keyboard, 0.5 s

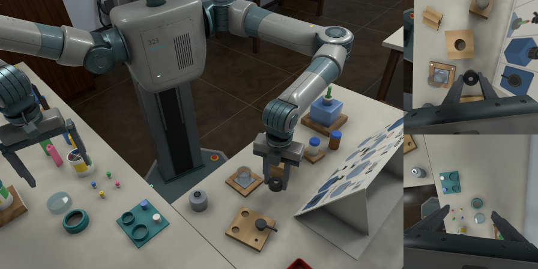R -431 574 543, 0 100 0, -90 0 -44, 128. L 140 774 614, 0 100 0, 88 0 -47, 44. Base. Camera 833, -7 67 74, 99 11 0

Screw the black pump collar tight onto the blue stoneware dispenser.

L> d41 r88 w55 q41 x10
